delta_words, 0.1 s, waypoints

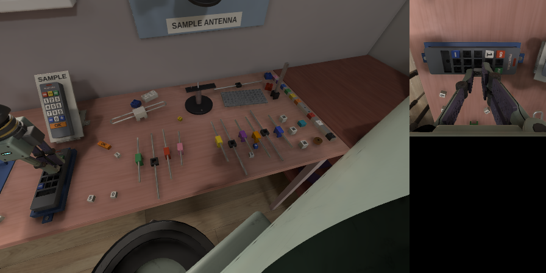R -433 429 244, 1 100 0, -27 0 96, 15. Base. Camera 495, 0 78 63, 100 0 0

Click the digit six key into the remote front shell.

R left 1 down 4 away 1 cw 1 close 6 B499500500
